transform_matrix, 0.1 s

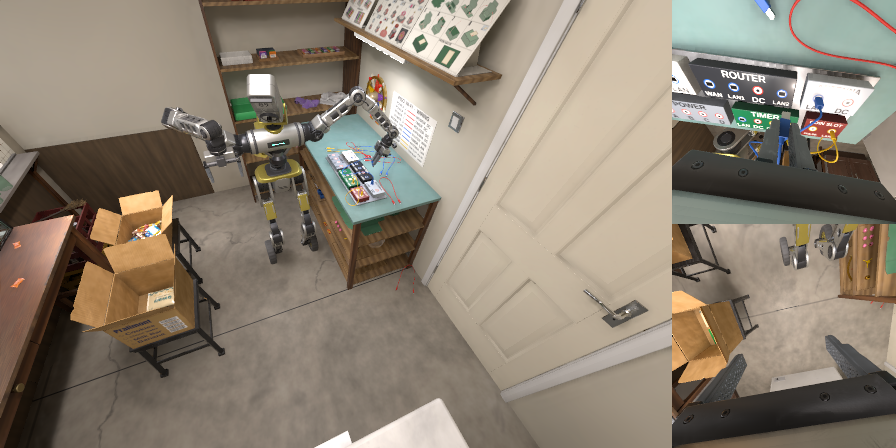R 370 -283 1192, 0 0 -100, 0 100 0, 110. L 199 555 958, -5 -43 -90, 99 -12 0, 14. Base. Camera 1380 -213 1882, -62 27 -73, 38 92 2
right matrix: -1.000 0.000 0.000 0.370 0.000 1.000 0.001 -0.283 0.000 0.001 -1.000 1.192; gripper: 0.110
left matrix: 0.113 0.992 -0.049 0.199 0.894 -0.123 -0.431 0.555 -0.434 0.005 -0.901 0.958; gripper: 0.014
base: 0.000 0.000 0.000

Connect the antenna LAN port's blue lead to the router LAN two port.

right matrix: -1.000 0.000 0.000 0.370 0.000 1.000 0.000 -0.283 0.000 0.000 -1.000 1.192
left matrix: 0.030 0.999 -0.019 0.190 0.793 -0.036 -0.608 0.536 -0.608 0.003 -0.794 0.923; gripper: 0.000
